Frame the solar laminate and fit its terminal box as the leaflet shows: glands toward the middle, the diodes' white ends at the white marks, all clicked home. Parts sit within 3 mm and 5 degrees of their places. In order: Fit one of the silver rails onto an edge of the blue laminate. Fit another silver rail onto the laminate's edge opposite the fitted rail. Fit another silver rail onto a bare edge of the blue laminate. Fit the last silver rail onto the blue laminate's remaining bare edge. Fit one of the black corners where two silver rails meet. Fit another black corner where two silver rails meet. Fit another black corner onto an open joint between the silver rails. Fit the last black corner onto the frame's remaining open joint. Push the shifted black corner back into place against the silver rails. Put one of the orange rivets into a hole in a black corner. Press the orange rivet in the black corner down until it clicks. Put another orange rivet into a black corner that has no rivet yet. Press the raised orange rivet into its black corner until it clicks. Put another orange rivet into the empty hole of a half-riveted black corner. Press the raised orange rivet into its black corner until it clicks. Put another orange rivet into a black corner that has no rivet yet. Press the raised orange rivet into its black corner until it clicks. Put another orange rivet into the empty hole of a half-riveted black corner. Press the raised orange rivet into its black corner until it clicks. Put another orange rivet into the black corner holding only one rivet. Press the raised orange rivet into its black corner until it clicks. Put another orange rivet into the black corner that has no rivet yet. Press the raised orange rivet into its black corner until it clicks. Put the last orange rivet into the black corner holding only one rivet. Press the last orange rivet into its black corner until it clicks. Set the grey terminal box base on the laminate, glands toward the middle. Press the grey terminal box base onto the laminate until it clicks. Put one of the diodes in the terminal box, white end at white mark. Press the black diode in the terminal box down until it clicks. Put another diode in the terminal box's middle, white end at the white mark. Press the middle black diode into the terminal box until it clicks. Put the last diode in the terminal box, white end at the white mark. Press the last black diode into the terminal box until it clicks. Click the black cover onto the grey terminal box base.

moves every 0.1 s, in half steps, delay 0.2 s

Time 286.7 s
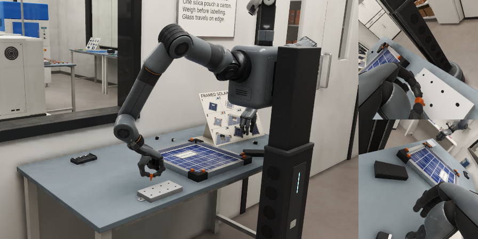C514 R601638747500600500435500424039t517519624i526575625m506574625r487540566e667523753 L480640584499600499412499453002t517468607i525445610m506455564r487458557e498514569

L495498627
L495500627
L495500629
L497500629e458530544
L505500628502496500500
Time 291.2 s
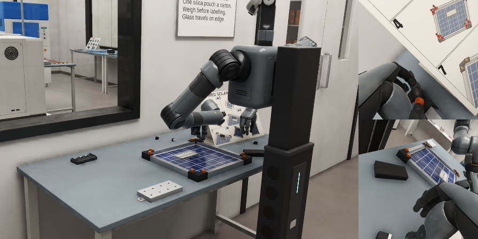C514 R601638747500600500435500424039t517519624i526575625m506574625r487540566e667523753 L533648729499600499548500412003t517469607i525445609m506455563r486458556e499593629

L500500500t502495499i499506496
Lt501498500i500502499
Lt500501500i500499500
Lt500501500i500499500
L500498500t500502500i500498500
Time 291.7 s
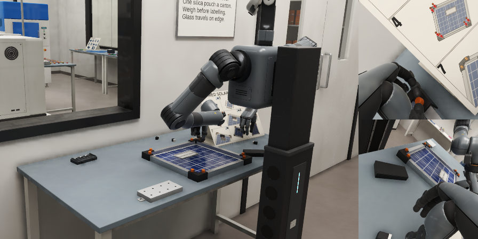C514 R601638747500600500435500424039t517519624i526575625m506574625r487540566e667523753 L533648729499600499548500412004t517470608i525445609m506455563r486458556e499593629

L500496500t500503500i500498500
L500488500t500505500i501494500m500500501r500500501
L498482500t500509500i501488500m500501505r500501505
L495484511i501488500m500502507r500503506
L492490519502500500500t500503500m500501508r500502507
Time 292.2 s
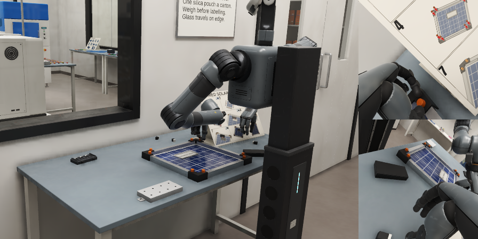C514 R601638747500600500435500424039t517519624i526575625m506574625r487540566e667523753 L533647729499600499548500412012t517475608i525439609m506455564r486458557e499593629

L490496523t500499500m500500506r500501505
L490502521500500498500r500500504e498494516
L495510513m500500502e499496510
L498520502e502502502
L500526496m500500501e506506495
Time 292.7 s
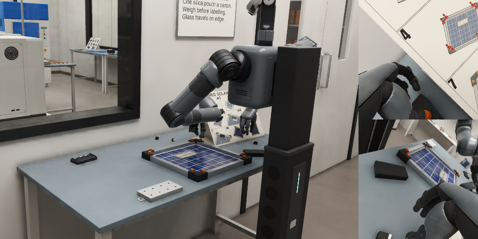C514 R601638747500600500435500424039t517519624i526575625m506574625r487540566e667523753 L531645734500600500548500412020t517479608i526429609m506456574r487460566e499592632

L497528494e506506495
L498528496e504506496
L496526498
Lt501502504
R498500504
